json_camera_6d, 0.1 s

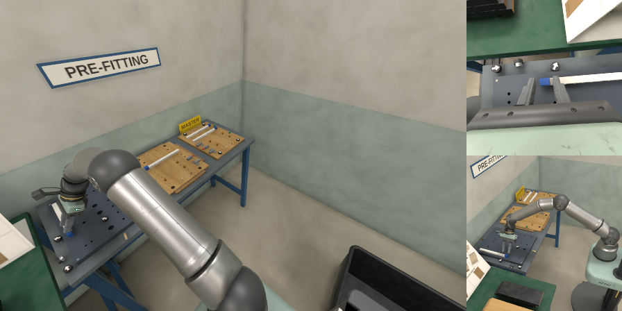R -625 262 657, -36 92 18, -78 -40 49, 31. Base. Camera 675, 0 -77 -63
{"arm": {"position": [-0.625, 0.262, 0.657], "rotation": [-0.518, -0.038, -0.855, -0.776, -0.400, 0.488], "gripper": 0.031}, "base": [0.000, 0.000, 0.000]}

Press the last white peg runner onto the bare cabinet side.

{"arm": {"position": [-0.625, 0.265, 0.657], "rotation": [-0.515, -0.039, -0.856, -0.779, -0.395, 0.487], "gripper": 0.031}, "base": [0.000, 0.000, 0.000]}
